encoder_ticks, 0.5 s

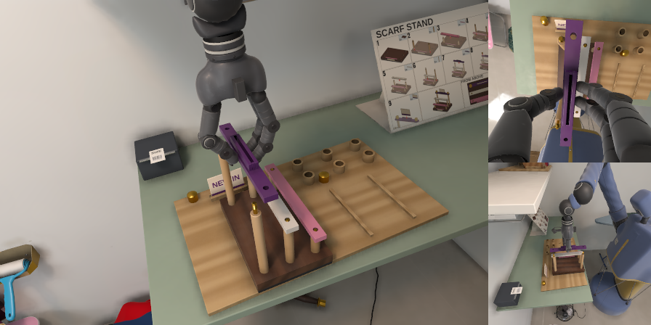R joints 148 4 -113 104 -57 52 -87, 577 158 251, -1 -1 -100, 17 -99 1, 19, tips 0 -22 176, 15 19 178, -15 19 178. Torso joints 421. Base. Camera 90 203 607, 78 -7 -62, -19 -97 -12
3732,2099,758,3234,1403,2639,1060,19,0,-22,176,15,19,178,-15,19,178,421,0,0,2048

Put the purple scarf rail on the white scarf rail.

3730,2076,760,3216,1397,2654,1060,4,0,-7,170,15,8,174,-15,8,174,421,0,0,2048
